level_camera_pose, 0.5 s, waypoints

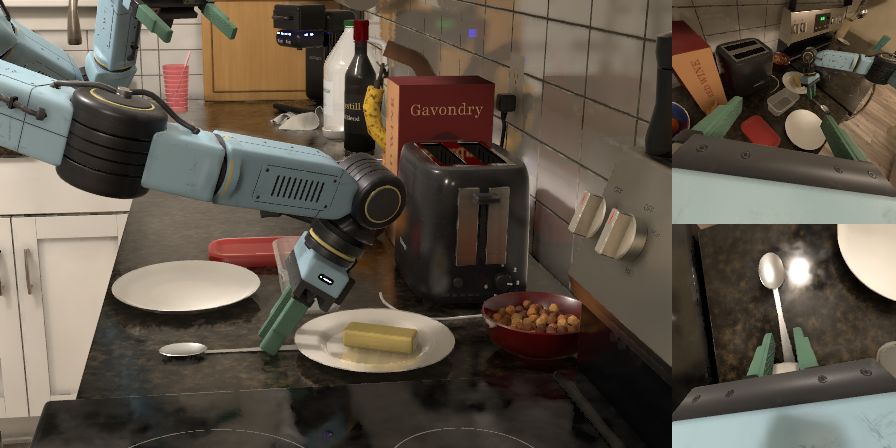R -74 441 1040, -54 84 -7, -13 0 99, 27. L -206 121 1446, 62 46 -63, -70 -2 -71, 110. Camera 1329, 0 28 96, 100 0 0
R481610510446584493487500599027 L449530612562546437430498429110

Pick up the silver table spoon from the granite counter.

R481611510446584493486500599027
